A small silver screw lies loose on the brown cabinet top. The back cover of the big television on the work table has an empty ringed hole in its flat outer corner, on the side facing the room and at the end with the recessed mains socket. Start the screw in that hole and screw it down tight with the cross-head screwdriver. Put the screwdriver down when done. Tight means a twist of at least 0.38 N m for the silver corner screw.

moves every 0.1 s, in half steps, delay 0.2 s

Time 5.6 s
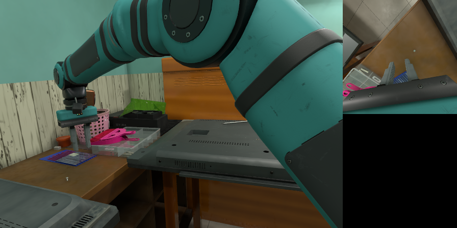C511 R423559425500600500421500438029

R453548470
R453546470
R459540474
R474524482
R487512489
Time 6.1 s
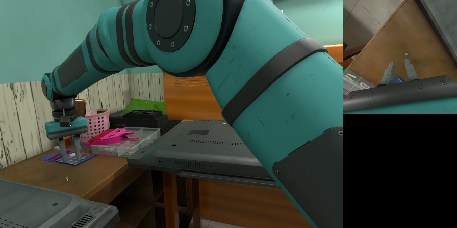C511 R414568420501600500421500438029

hold
hold
hold
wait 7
R500502498500500500491
R500508498
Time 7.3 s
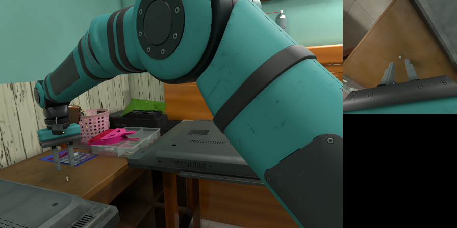C511 R411571418500600500421500438029

R500522498
R500532500
R500534500
R500530500
R502522500
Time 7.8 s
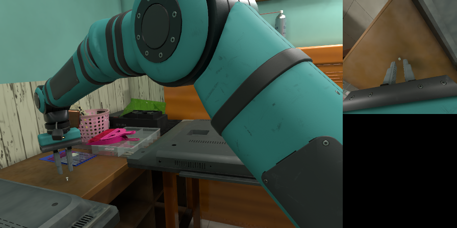C511 R410576418500600500421500438020

R502516500
R502510500
hold
R502500498
hold
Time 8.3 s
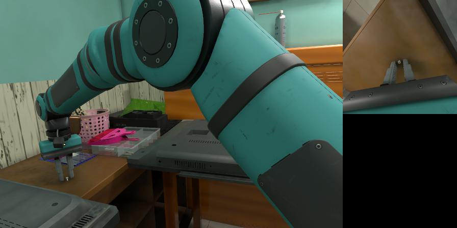C511 R410581418500600500421500438020

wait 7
R504496500
R504496500500500502497
hold
R502496500500500500497
hold
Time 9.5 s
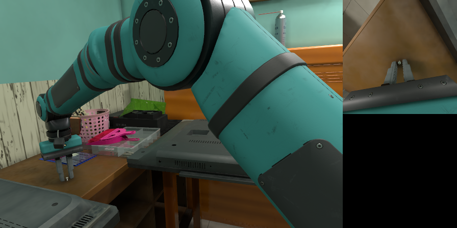C511 R410581418500600500421500438017

R502498500500500500497
hold
R502496500500500500497
hold
hold
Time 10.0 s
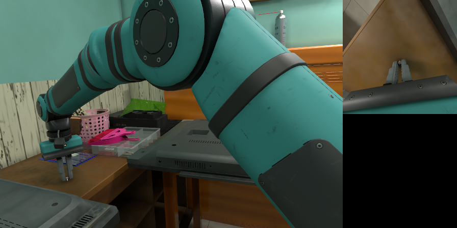C511 R410581418500600500421500438008

hold
R502494498500500500497
R502492498
R504482500
R506470499
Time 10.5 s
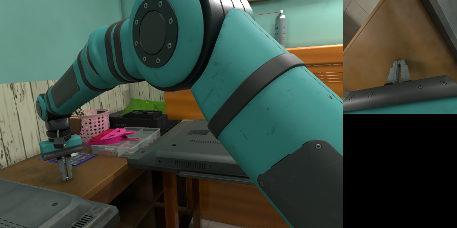C511 R410581418501600500421500438007

R516454503
R529442507
R549430514
R566424520
R583430525
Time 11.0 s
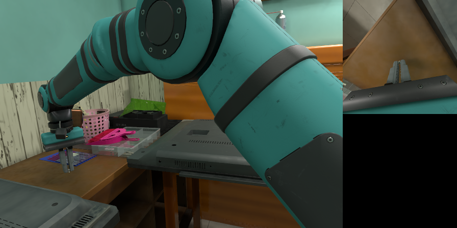C511 R413573419501600500421500438007

R595444528
R603464529
R609478532
R611488532
R611490532
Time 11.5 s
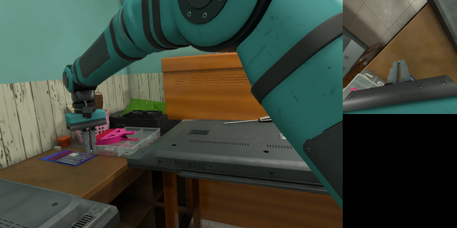C511 R430562424500600500421500438007

R601492527
R584494522
R558494517
R535496509
hold
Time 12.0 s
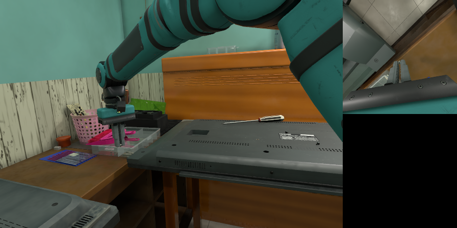C511 R453560431500600500421500438007

hold
hold
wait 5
R504498502
R506498503
R517502512
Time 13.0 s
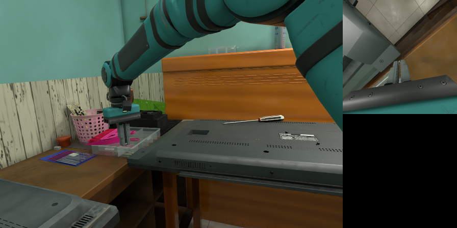C511 R456560432501600500421500438007

R528506524
R543512536
R550516546
R550516544
R541512536
